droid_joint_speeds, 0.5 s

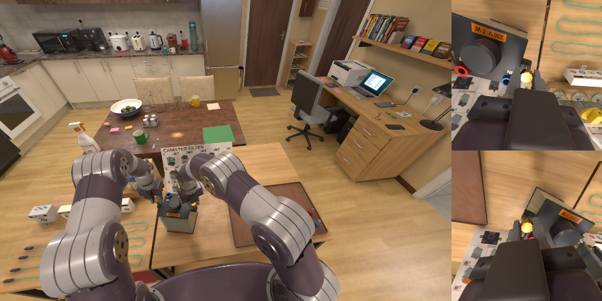R joints -35 36 36 65 0 42 -166, 439 80 971, 0 0 -100, -37 93 0, 26. L joints 8 30 39 75 0 37 166, 481 249 972, -2 0 -100, 11 99 0, 26. Torso joints 809. Base. Camera 25 -10 1689, 71 -10 -69, -14 -99 0

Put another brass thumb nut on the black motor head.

[0.00, 0.05, 0.00, -0.03, 0.00, -0.03, 0.00, 1.00, 0.00, 0.05, 0.01, -0.03, 0.00, -0.03, 0.00, 1.00, 0.000, 0.000, 0.000, 0.000]
